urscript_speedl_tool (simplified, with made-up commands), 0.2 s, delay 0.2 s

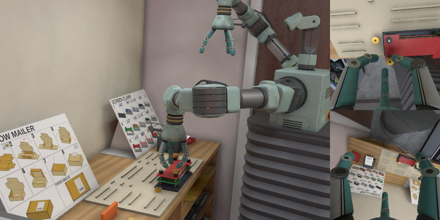R 244 65 1636, 0 100 0, -53 0 -85, 142, tips 0 -82 147, 71 41 147, -71 41 147. L 51 461 1300, 0 100 0, -13 0 99, 34, tips 0 25 147, 22 -13 146, -21 -13 146. Base. Camera 577, 1 20 98, 100 -6 0

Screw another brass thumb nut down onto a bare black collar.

right: speedl(in_tool([0.000, 0.000, 0.000, 0.00, 0.00, 0.00]), a=5)
right: rq_move(0)
right: set_thumb([0.000, 0.000, 0.000])
right: set_index([0.000, 0.000, 0.000])
right: set_middle([0.000, 0.000, 0.000])
left: speedl(in_tool([0.043, 0.015, 0.001, -0.03, -0.02, -2.18]), a=5)
left: rq_move(193)
left: set_thumb([0.000, 0.000, 0.000])
left: set_index([0.000, 0.000, 0.000])
left: set_middle([0.000, 0.000, 0.000])
set_base([0.000, 0.000, 0.00])
